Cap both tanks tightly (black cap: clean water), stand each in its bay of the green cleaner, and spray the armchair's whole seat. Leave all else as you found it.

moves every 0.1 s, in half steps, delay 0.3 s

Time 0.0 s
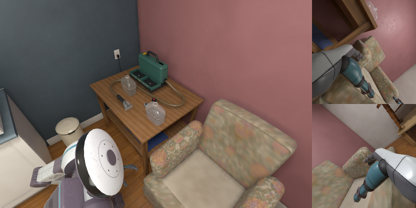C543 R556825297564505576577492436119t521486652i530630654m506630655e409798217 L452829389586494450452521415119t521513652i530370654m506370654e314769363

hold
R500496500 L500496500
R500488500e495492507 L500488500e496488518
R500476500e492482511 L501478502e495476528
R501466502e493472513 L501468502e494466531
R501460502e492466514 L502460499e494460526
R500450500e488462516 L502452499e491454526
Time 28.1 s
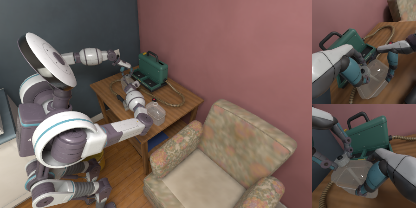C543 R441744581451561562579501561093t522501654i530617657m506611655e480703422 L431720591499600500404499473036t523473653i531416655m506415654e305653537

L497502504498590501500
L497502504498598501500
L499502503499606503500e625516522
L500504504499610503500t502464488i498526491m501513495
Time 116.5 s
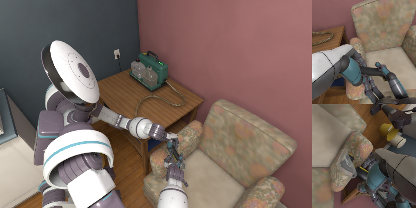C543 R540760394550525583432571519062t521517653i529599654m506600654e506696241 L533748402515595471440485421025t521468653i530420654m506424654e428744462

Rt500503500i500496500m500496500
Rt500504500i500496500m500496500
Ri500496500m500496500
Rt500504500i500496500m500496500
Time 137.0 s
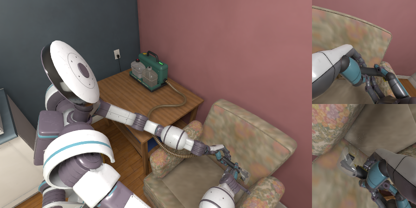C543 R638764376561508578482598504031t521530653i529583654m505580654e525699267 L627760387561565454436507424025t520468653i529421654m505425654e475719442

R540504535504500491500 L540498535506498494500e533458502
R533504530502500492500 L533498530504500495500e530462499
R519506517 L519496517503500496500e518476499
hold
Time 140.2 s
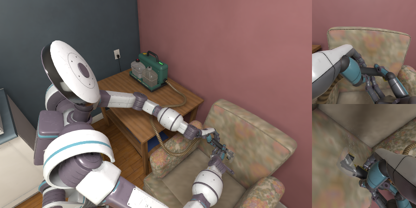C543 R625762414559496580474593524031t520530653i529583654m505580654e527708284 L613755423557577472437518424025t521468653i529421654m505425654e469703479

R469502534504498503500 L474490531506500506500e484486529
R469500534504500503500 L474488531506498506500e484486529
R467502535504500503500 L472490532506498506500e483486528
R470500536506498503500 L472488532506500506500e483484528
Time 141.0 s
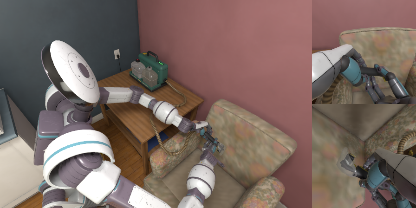C543 R613761428559493580467589532031t520530653i529583654m505580654e526711288 L602752437551583479437520425025t521468653i529421654m505425654e461697491

R467504535505500504500 L472492532506500506500e482486526
R469500534504498503500 L474490531505500504500e482484524
R469502531504498503500 L476492527505500504500e484486521
R474500526504500503500 L481492522505500504500e487486519
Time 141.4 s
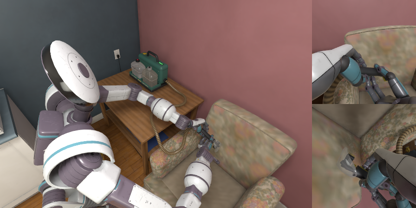C543 R607761435559492580463586535031t520530653i529583654m505580654e525713291 L596752443548586483436521426025t521468653i529421654m505425654e458695497

R482504517 L487496514
hold
hold
L501496497
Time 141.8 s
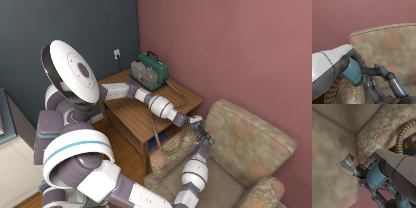C543 R601760441559491580461584538031t521530653i529583654m505580654e525715294 L591751449546588486436522426025t521468653i529421654m505425654e454693501

Rt501527492i500482495m500497499
Rt500510498i500494499m500499500
Rt500499500i500501500m500501500
hold
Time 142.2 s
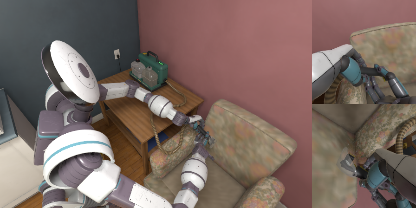C543 R601760442559491580460583539031t521530653i529583654m505580654e525715294 L590750450545588486436522427025t521468653i529421654m505425654e453692502

hold
Rt499502499i500500499m500499499
Rt499501499i500502500m500501499
Rt500498499i500507500m500507499
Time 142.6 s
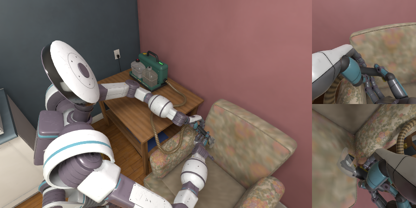C543 R601761442559491580461584538039t521525653i529586654m505584655e525715295 L590750450545588486436522427025t521468653i529421654m505425654e453692502

Rt500495500i500512500m501511499
Rt500491500i500512500m501515499
Rm501509500
Rt500497501i500502501m500503501
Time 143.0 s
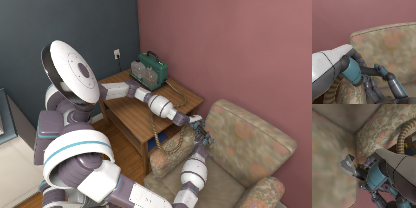C543 R601761442559491580461584538046t521524652i529591654m505589654e525715295 L590750450545588486436522426025t522468653i529420654m505425654e453692502

R499500498i500499501
R495500491 Lt504465488m501509496
R487502482
R475504464
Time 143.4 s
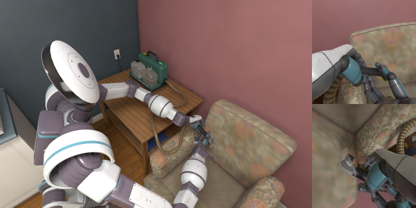C543 R600761442559491580461584538064t521516653i529601654m506600654e525715294 L590750450545588487436522426025t522468653i529420654m505425654e454692502

R462504448
R457506437
R458504434500500500500 L499496498
R467500429498502501500 L497484499498500501500
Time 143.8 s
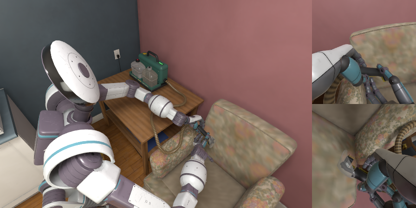C543 R597761437559491580461584538062t521517654i529599655m506600655e522715287 L590750450545588486436521426025t522468653i529420654m506425654e454692502

R479490422497504502500 L496466500495502503500
R496478411493508504500 L491436500490506503500e491466526
R507470402490510506500 L487412498486508503500e486454533
R514466398490510506500 L486396499484508504500e486446536
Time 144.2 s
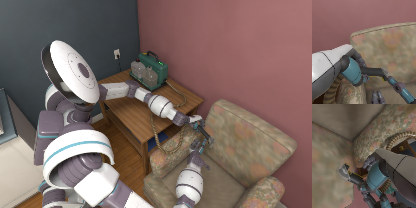C543 R590762422560492580461584538062t521517654i529599655m506600655e516714272 L590748450545588486436521426025t522468653i529420654m506425654e453691503

R515466397490512506500 L486396499484508504500e486446533
R517466396490512506500 L487398501484508504500e487448530
R517466396488512507500 L486400499484508504500e488450527
R517466396488512507500 L486402499484508504500e489452525
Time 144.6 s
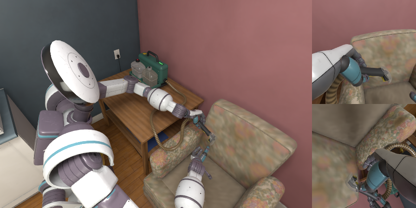C543 R590757405565499576460585534062t521517654i529599655m506600655e513708260 L588733449542588477432513428025t522468653i529420654m506425654e451684508

R518466398490512506500 L487408498484508504500e491456521
R518464398490512506500 L491424500489508504500e494464515
R518466398488512507500 L493444499492506502500t503465488m501508497e495472512
R518466398489512509500 L496466500494504501500
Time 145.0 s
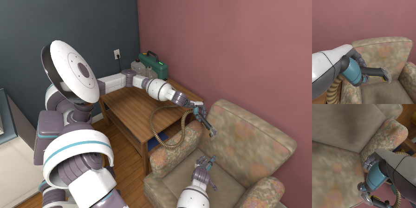C543 R594750383571509570459586531062t521517654i529599655m506600655e510696245 L585713448538586465429504430025t522468653i529420654m506425654e449674513

R517468396489512509500 L497484502
R517466396488512507500
R519466400488512507500 L500496500
R517468408490512506500
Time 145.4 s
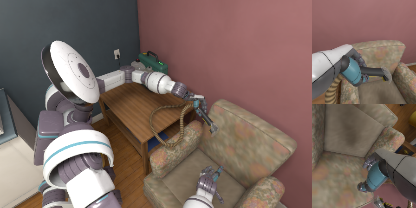C543 R598742359577519562457586527062t521517654i529599655m506600655e505678230 L583701447535584458426498433025t521468653i529420654m506425654e447668516

R516472418491510505500
R511478434493508504500
R507484452495506503500
R505492472497504502500
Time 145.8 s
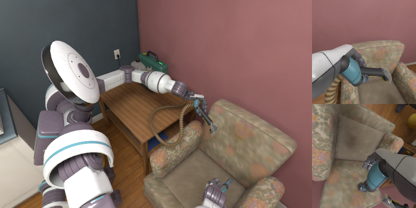C543 R601736338580527553455586524062t521517654i529599655m506600655e501664223 L583700447535584458426498433025t521468653i529420654m506425654e448668516

R502496487
hold
hold
R500500500
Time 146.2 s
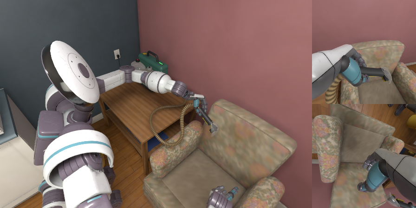C543 R603733329582530549454586523062t521517654i529599655m506600655e499659220 L583700447535584458426498433025t521468653i529420654m506425654e447668516

hold
hold
hold
L498498501
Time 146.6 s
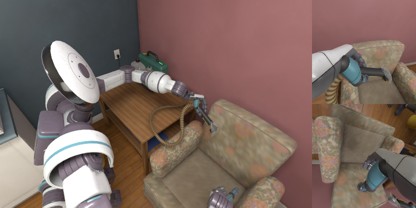C543 R603733329582530549454586523062t521517654i529599655m506600655e499659220 L583700447535584458426498433025t521468653i529420654m506425654e448668516

hold
hold
hold
B499502502
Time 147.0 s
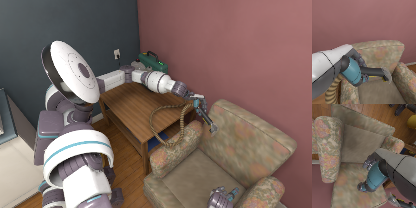C543 R603733329582530549454586523062t521517654i529599655m506600655e499659220 L583700447535584458426498433025t521468653i529420654m506425654e447668516

B496507508
B491515518
B485523527
B481528533
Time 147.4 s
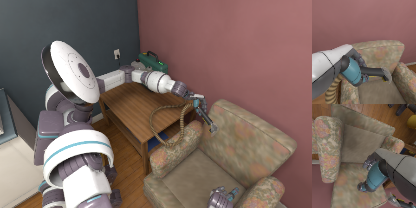C543 R603733329582530549454586523062t521517654i529599655m506600655e499659221 L583700448535584458426498433025t521468653i529420654m506424654e447668516

B479532537
L496496500 B479533539
B480532538
B482528534
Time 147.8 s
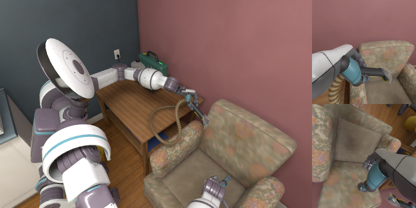C543 R594733353577530556453586519062t521517654i529599655m506600655e500659238 L565700469539584461432498427025t521468653i529420654m506424654e420668528

B485523527
B489516519
B494509510
hold
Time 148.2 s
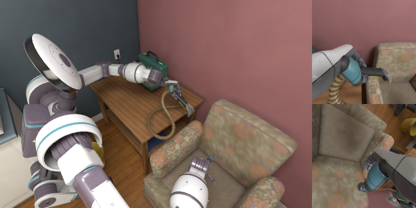C543 R582733379572530563451586514062t521517654i529599655m506600655e499659253 L541700492542583465439498421025t521468653i529420654m506424654e396668535

hold
hold
hold
hold
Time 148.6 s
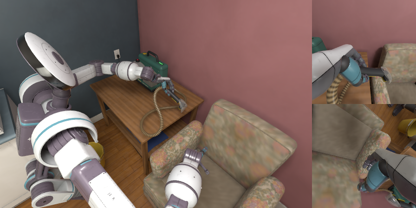C543 R576733389570530565451586513062t521517654i529599655m506600655e498659260 L531700500544583466442498419025t521468653i529420654m506425654e384668538

hold
hold
hold
hold
